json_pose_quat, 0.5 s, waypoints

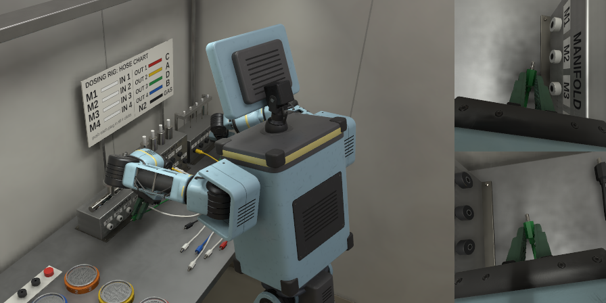R 612 -362 44, 21 -47 -86, -91 -41 1, 15. L 479 236 46, 5 51 -86, 99 11 12, 15. Base. Camera -767 1066 1218, 59 -62 -51, -70 -71 4
{"right": {"position": [0.612, -0.362, 0.044], "rotation": [0.148, 0.811, -0.521, 0.221], "gripper": 0.015}, "left": {"position": [0.479, 0.236, 0.046], "rotation": [0.151, -0.633, -0.728, -0.216], "gripper": 0.015}, "base": [0.000, 0.000, 0.000]}

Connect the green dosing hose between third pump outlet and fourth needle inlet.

{"right": {"position": [0.491, -0.381, 0.104], "rotation": [0.075, 0.928, -0.262, 0.254], "gripper": 0.000}, "left": {"position": [0.327, 0.153, 0.104], "rotation": [0.132, -0.824, -0.504, -0.223], "gripper": 0.000}}
